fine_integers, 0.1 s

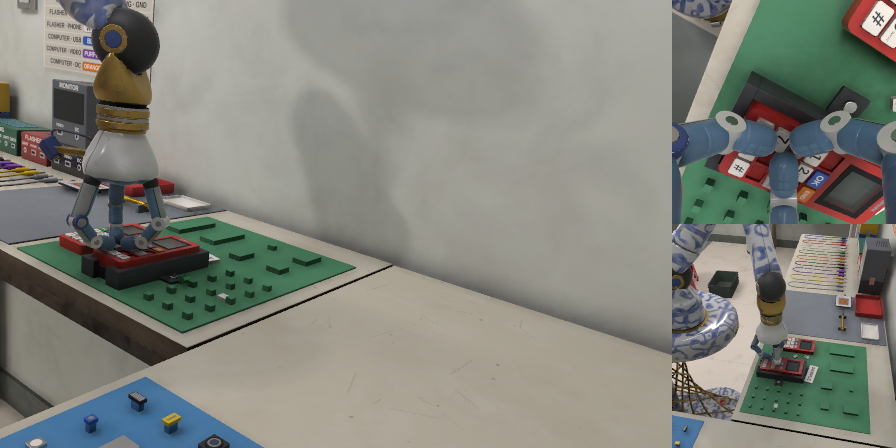R 381 -132 885, -1 0 -100, 100 -9 -1, 10, tips 0 -14 132, 11 6 132, -10 6 132. Base. Camera -83 -678 1122, 86 45 -24, 49 -86 13
38110,-13242,88488,-23198,-21146,107,962,0,-1365,13203,1130,622,13224,-1036,582,13214,0,0,0

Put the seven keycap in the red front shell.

38061,-13192,88733,-23199,-21129,97,645,0,-1116,13105,833,479,13028,-742,386,13022,1,12,2
